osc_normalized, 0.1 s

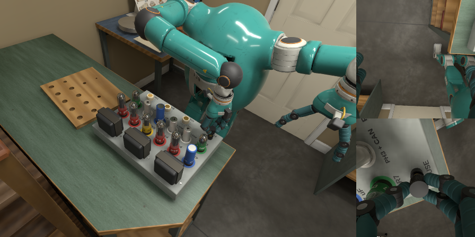R 345 157 110, -4 2 -100, -94 35 5, 13, tips 0 -13 146, 12 18 147, -12 15 146. L 342 401 273, 0 0 -100, 0 -100 0, 126, tips 0 75 145, 12 -74 147, -12 -74 147. Base. Camera 824 298 650, -59 -35 -73, -61 79 11

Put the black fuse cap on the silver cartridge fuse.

[0.000, 0.000, -0.025, 0.000, 0.000, 0.000, 1.00, 0.000, 0.000, 0.000, 0.000, 0.000, 0.000, 0.000, 0.000, 0.000, 0.000, 0.000, 0.000, 0.000, 0.000, 0.000, -1.00, 0.000, 0.000, 0.000, 0.000, 0.000, 0.000, 0.000, 0.000, 0.000, 0.000, 0.000, 0.000]
